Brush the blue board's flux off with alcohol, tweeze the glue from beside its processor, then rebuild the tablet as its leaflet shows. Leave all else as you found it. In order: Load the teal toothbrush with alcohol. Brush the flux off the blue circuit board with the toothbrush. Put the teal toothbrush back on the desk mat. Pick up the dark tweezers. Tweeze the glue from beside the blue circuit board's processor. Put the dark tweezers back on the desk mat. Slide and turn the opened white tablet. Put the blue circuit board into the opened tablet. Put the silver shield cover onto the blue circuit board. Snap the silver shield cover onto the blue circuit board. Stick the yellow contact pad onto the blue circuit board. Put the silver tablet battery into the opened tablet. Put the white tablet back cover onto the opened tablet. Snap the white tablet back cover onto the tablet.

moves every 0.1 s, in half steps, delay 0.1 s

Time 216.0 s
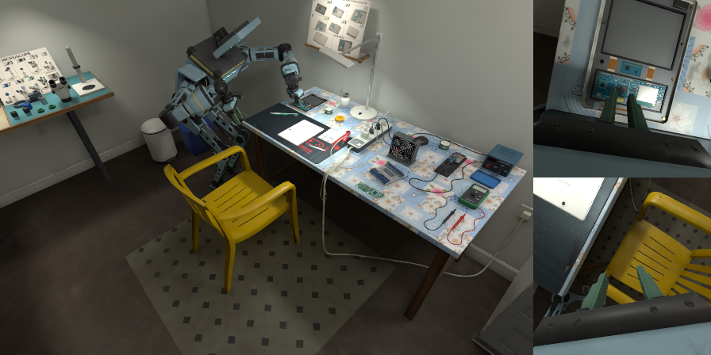C542 R451719606534594497489501401050e363698592 L540753712526594523565500424018e520689776

L500500500
hold
L500496500
L496482499
L488466497
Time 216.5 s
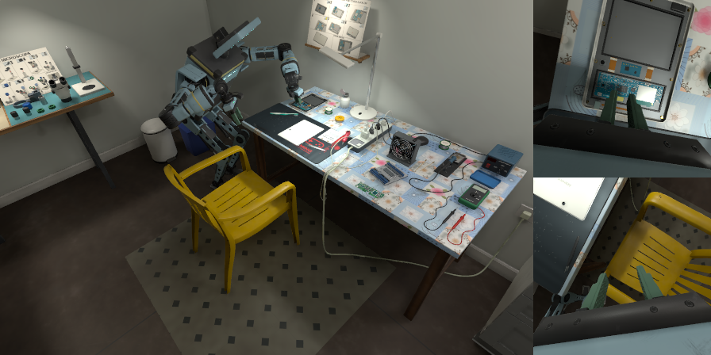C542 R451719606534594497489501401050e363698592 L540751712526594523565501424018e520689776

L462452493
L434444491
L414452487
L412466489e494468479
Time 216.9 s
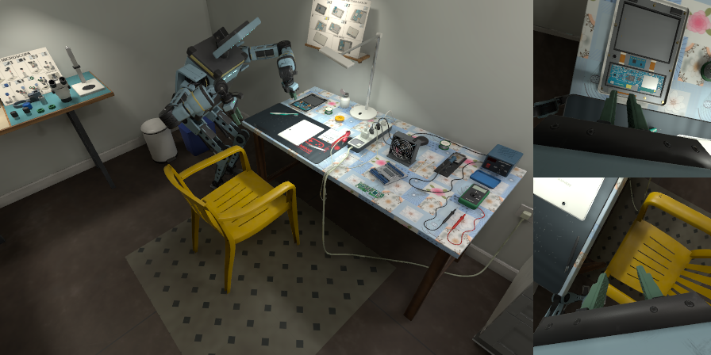C542 R451719606534594497489501401050e363698592 L529741711526594523565500424018e520685776

L430480490e489460480
L454488495e492472483
L478496498e496490491
hold
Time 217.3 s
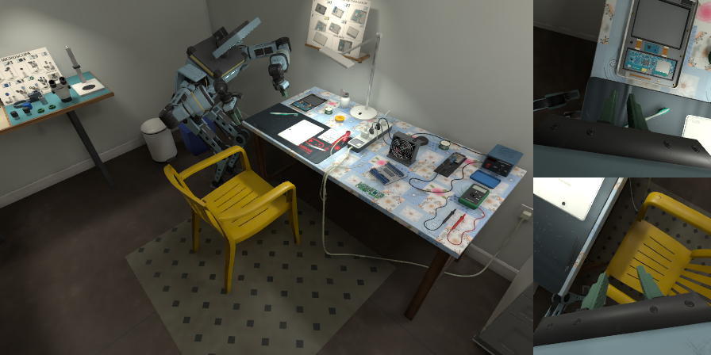C542 R451719606534594497489501401050e363698592 L516737709526594523565500424018e518678772

L500500500
hold
hold
B501501505
B503503515
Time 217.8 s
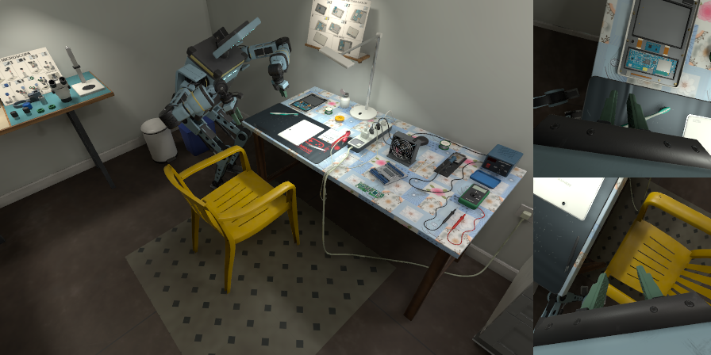C542 R451719606534594497489501401050e363698592 L516736709526594523565500424018e518678772

B506504526
B509506536
B511508545
B512510554
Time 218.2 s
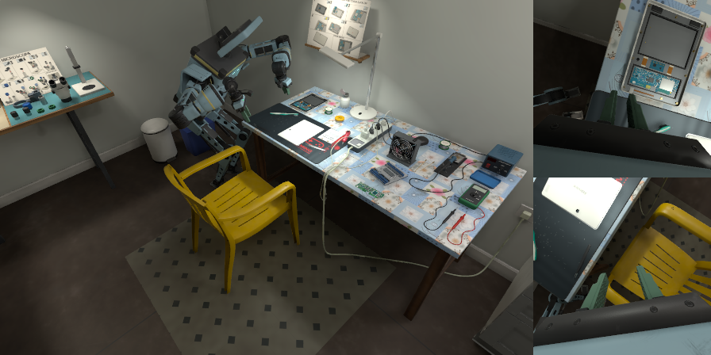C542 R466719613534594500498501400050e376698591 L522736721524594525572500430018e519678781

B513511562
B515512568
B516513573
B517514576
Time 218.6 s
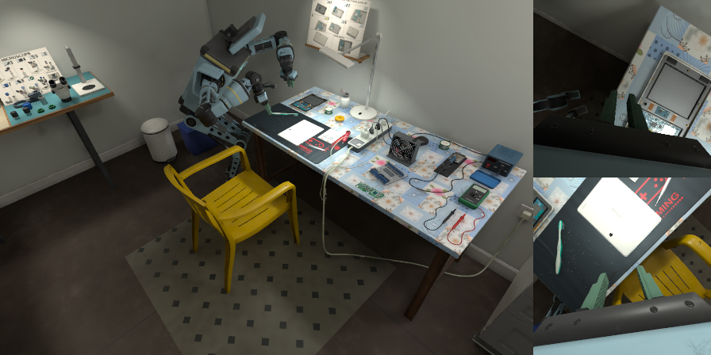C542 R497719632534594506517501401050e411698593 L530736749519594529584500445018e516678806

B517515578
B517515579
B517514579
B517514576
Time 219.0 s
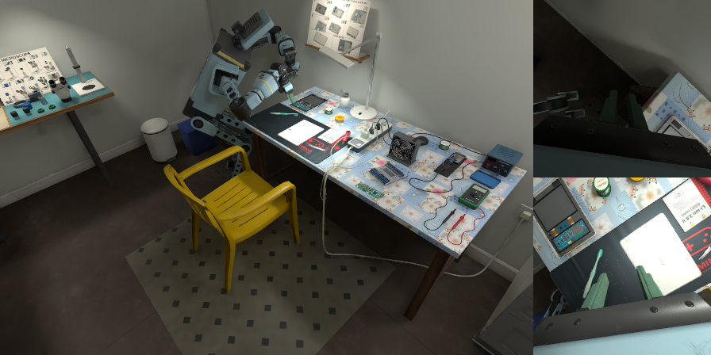C542 R529719663531594514540501408050e454698604 L534737785511594533594500467018e506678836

B516513573
B515512567
B513511561
B512510554
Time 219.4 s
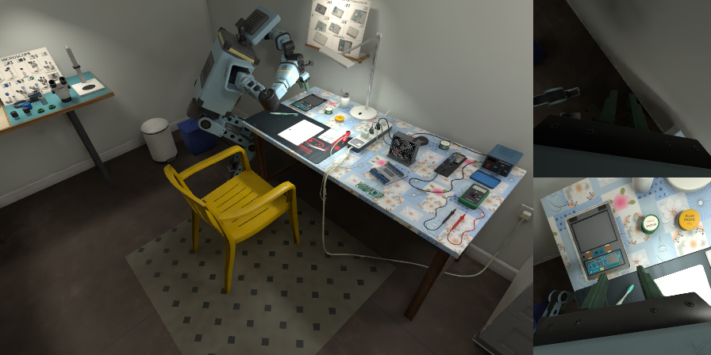C542 R550719697527594520559501419050e491699624 L529737817504594534599500488018e491678862

B510508545
B508506536
B506504526
B504503515
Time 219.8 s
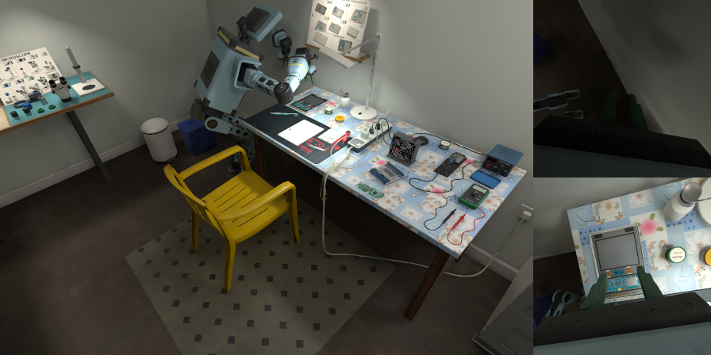C542 R560719719525594524568500427050e512698641 L523737835499594534600500501018e478678876

hold
hold
hold
hold
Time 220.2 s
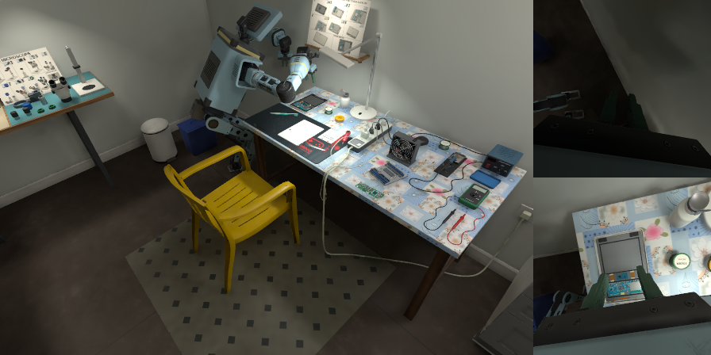C542 R561719722524594524570500428050e516698645 L522737837499594535600500502018e476678879

hold
R503504484503512503540
R506510466507528506540
R509514446511544512540
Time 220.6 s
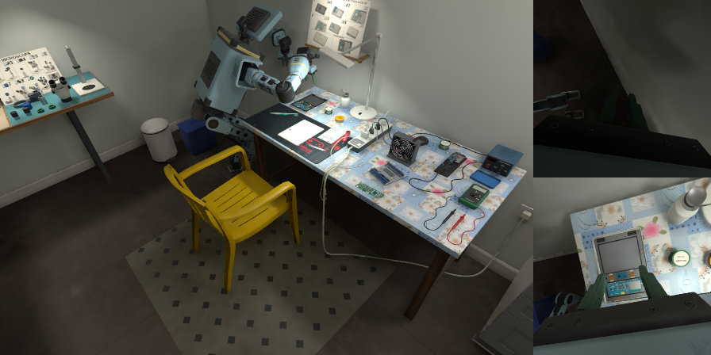C542 R561720719524594524565503424065e515698644 L522737837499594535600501502018e476678879

R511518432514554515538
R512520424514560515500
R512520424514562515500
R514520425516562517500
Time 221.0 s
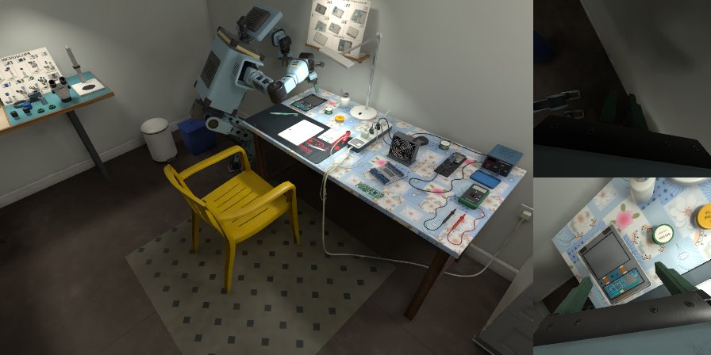C542 R563724705525594523528516405110e503694636 L522737837499594535600500502018e476678879

R514520425516560517500
R514520425514560515500
R512520424514562515500
R512520424514562515500
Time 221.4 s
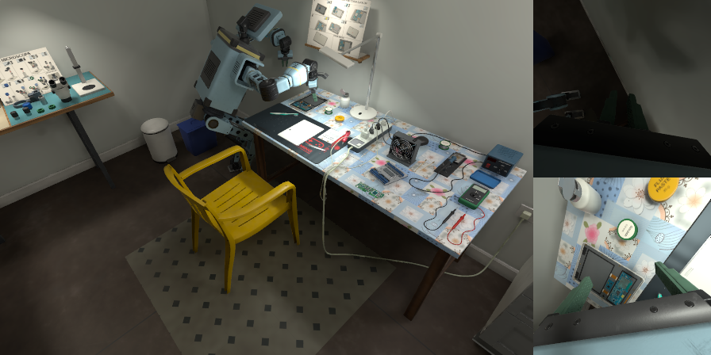C542 R566728688524594523480528406110e492687631 L522737837499594535600501502018e476678879

R514520425514562515500e471488492
R514520425514562515500
R514520425514560515500
R512522424514560517500
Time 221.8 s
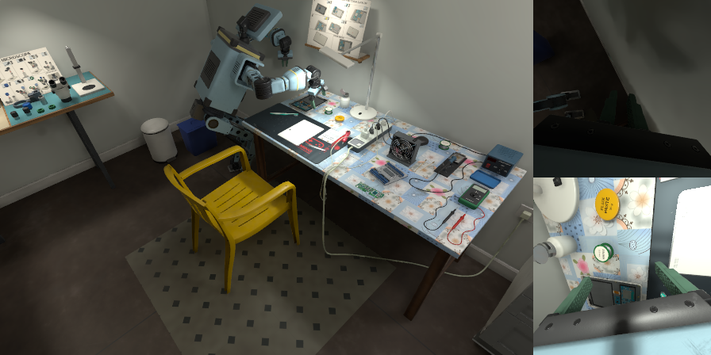C542 R569733672524594523437533430110e485683629 L522737837499594535600500502018e476678879

R514520425514562515500
R514520425514562515500
R514520425514562515500
R512522424514562515500
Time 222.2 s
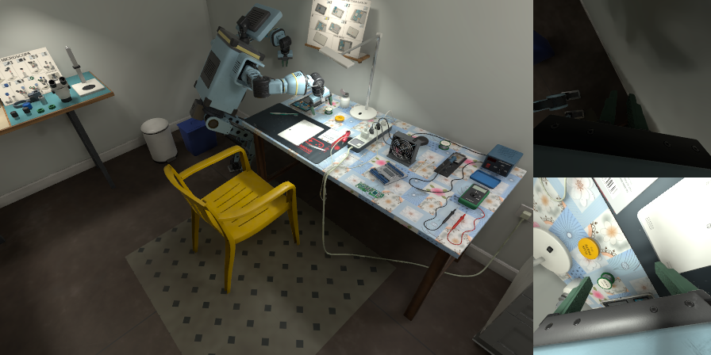C542 R572737655523595522409529471110e483682628 L522737837499594535600501502018e476678879

R514520425514560515500
R514520425513560514500
R514520425513562514500
R514520425514562515500
